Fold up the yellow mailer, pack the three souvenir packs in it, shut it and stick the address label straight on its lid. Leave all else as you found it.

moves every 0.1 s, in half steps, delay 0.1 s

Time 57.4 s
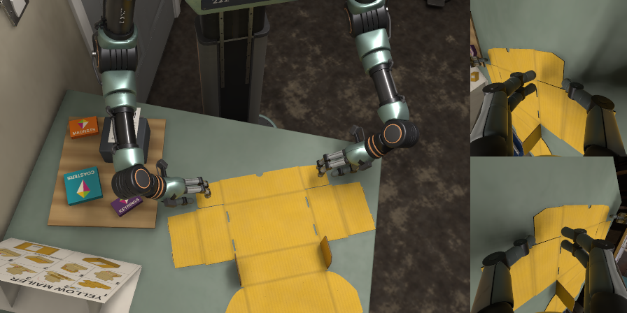C564 R478807371559579517575438522040t500470646i512528647m488528647e432736436 L567807389439579494578561509040t500530646i512472647m488472647e585737466

R515502506 L485502500
R517500507 L482500501
R516500504 L483498500
R512500503
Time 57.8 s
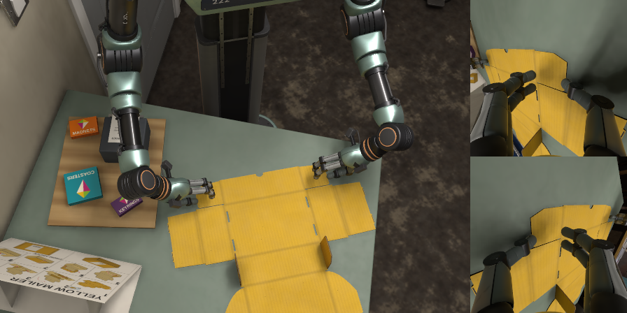C564 R480808372559579517576439523039t500471645i512528647m488528647e434737436 L565808389440579494579561508040t500530646i512472647m488472647e582737466

L492502499
Lt500497499
hold
R508500501 L494500500
R509492504 L492492499t500496500
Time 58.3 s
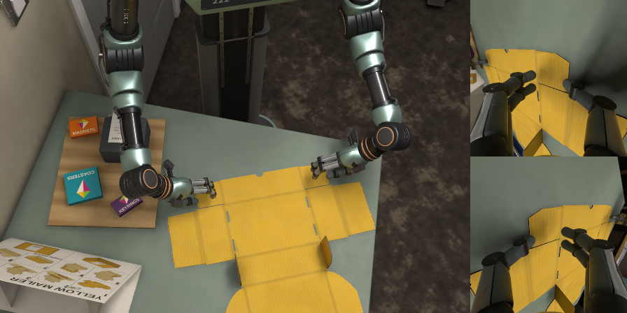C564 R481808372558580517576439523041t500470645i512528647m488528647e434737436 L564808388440580494579560508042t500531645i512472647m488472647e582738466

R509484504 L492482499
R509476504t500503500 L492474499
R509470504t500506500 L489472500t500493499
R513470505t500508499 L485470500t500492499
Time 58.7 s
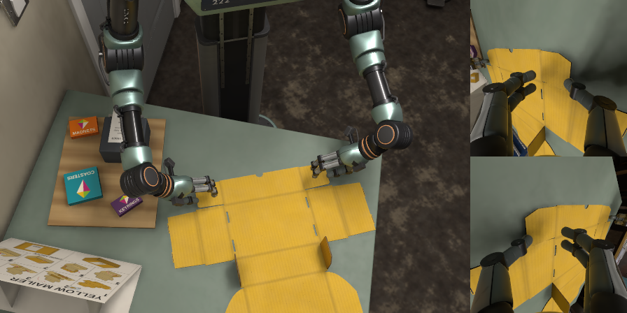C564 R482803372558579517576439523045t500465646i512528647m488528647e434737438 L563803388440580494579560508044t500533646i512472647m488472647e582737467

R519470506t500509499 L478470500t500491499
R527468507t500510498 L473468498t500490499
R533470509t500512498 L465472497
R541474510t500514498 L457476495t500489498
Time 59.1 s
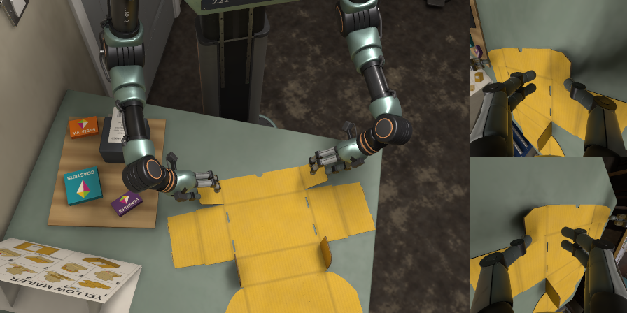C564 R485797373557580516577441523046t500465646i512528647m488528647e435737440 L560796387441581494580559508044t500533646i512472647m488472647e579738468

R549480511t500514498 L448482494t500488498
R557490514503498493500t500514498 L445492493t500490499
R555500514 L448500494t500498501
R550504514t500496502 L452502496502500505500t500506503
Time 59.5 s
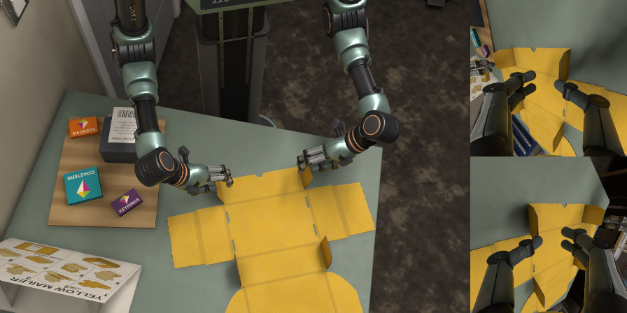C564 R494793374558579517576439523026t500485641i512528647m488528647e444738442 L550793385440580493579560508026t500516642i512472647m488472647e570739467

R548504515502500494500t500491504 L452504496500498504500t500510504
R550512516503500493500t500488505 L448512494499500508500t500513504
R548522515505500489500t500486504 L450524495499500513500t500514504
R543536511505500483500t500487503 L457538495499500519500t500516504
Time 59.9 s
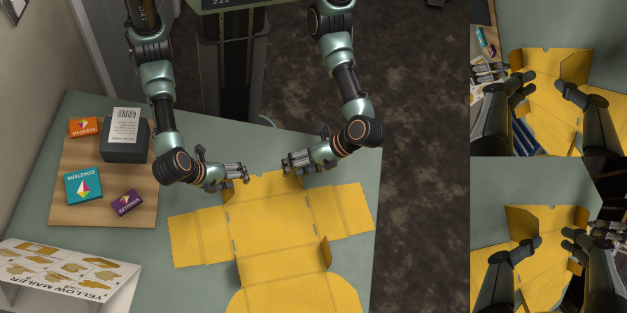C564 R505795377562576519573435522035t500476645i512528647m488528647e453739443 L539795384436576493576565508034t500523645i512472647m488472647e561739465

R536544506506500479500t500491501 L465546495497500523500t500512502
R520546504506500481500t500493501 L482548497498500521500
R504542502504500484500 L496542500498500516500
R497524501502500490500t500498500 L499524502
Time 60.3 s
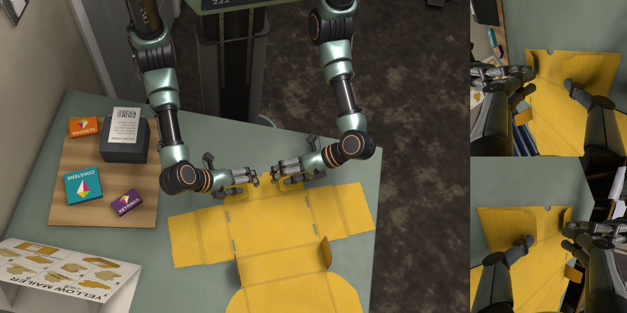C564 R510804377572565522562424519040t500471646i512528647m488528647e453739438 L535804382425565492565576507041t500530646i512472647m488472647e565739460

Lt500503500
R502506505 Lt500506501
Rt500493502 L495506502501500503500
Rt500492502 Lt500507502
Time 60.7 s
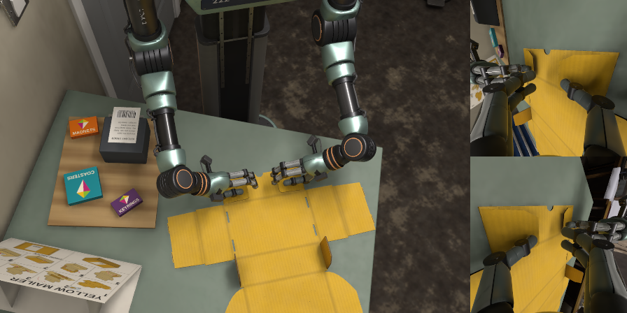C564 R510805377573564522561424519037t500473645i512528647m488528647e452739437 L535805382424565491565576507038t500527644i512472647m488472647e565739460

Rt500491502 Lt500508502
R498502504 L499500502
R477484497500500504500t500490502 L522484505502500496500t500509502
R453466488499502508500 L550464505501500492500t500509502
R439454480496502509500t500494501 L563452504502500490500
